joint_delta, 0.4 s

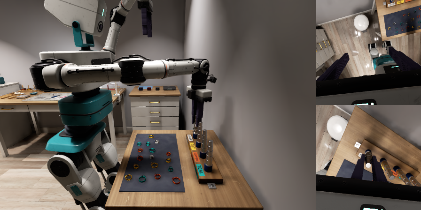R joints 93 3 -94 44 95 -89 13, 602 -58 100, 0 0 -100, 46 -89 0, 22. L joints 168 20 -130 70 155 -115 38, 340 180 514, 0 0 -100, 0 -100 0, 128. Torso joints 361. Base. Camera 511 -769 420, -12 94 -31, 99 12 -2

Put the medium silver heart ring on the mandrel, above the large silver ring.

R503498479498518511498510 L500501500502500501500500 B500500500
